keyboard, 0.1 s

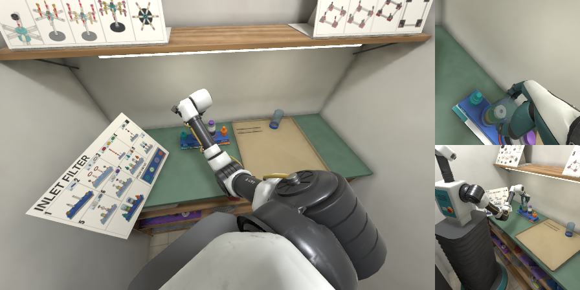R -114 517 571, -1 100 -1, -38 0 93, 51, tips 15 13 124, 24 79 125, 6 78 125, -10 41 57, -21 41 52. Base. Head -38 50. Camera 669, 1 77 63, 100 -1 0

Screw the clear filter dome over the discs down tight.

> e11 x15
